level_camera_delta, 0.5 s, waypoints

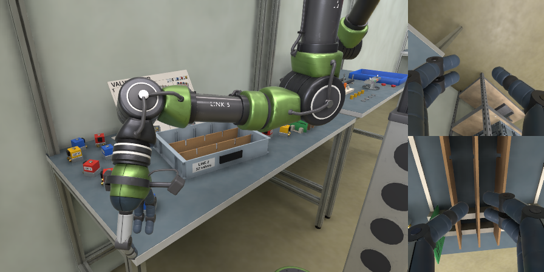R 462 412 1330, 7 100 6, 68 -9 73, 18, tips 0 -18 145, 12 17 147, -12 17 147. L -115 360 360, 0 100 0, -11 0 -99, 40, tips 0 29 145, 12 -28 146, -12 -28 146. Base. Camera 512, 0 41 91, 100 -1 0

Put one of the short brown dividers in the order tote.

R510501502501506500499t500499500i500500500m500500500 L500500500500500500501t500500500i500500500m500500500 B500500500
